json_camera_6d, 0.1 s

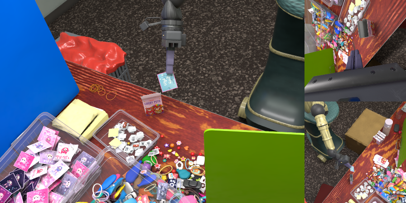R 55 -101 941, -4 97 23, -8 -23 97, 1. Camera 1569, -15 -65 -74
{"arm": {"position": [0.055, -0.101, 0.941], "rotation": [-0.996, -0.023, -0.086, -0.078, -0.230, 0.970], "gripper": 0.001}}

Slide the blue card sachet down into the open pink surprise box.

{"arm": {"position": [0.035, -0.101, 0.935], "rotation": [-0.992, -0.037, -0.124, -0.100, -0.386, 0.917], "gripper": 0.000}}
